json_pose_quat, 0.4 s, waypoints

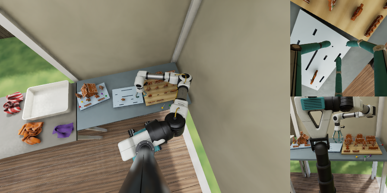R 444 -158 107, 1 0 -100, -98 20 -1, 48, tips 0 -31 200, 26 15 200, -26 15 199. Base. Camera 27 -31 1186, 33 -14 -93, -40 -92 0
{"arm": {"position": [0.444, -0.158, 0.107], "rotation": [0.002, -0.632, 0.775, -0.003], "gripper": 0.048, "thumb": [0.000, -0.031, 0.200], "index": [0.026, 0.015, 0.200], "middle": [-0.026, 0.015, 0.199]}, "base": [0.000, 0.000, 0.000]}

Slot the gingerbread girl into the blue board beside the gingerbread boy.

{"arm": {"position": [0.419, -0.254, 0.099], "rotation": [0.000, -0.640, 0.768, -0.003], "index": [0.026, 0.016, 0.200]}}
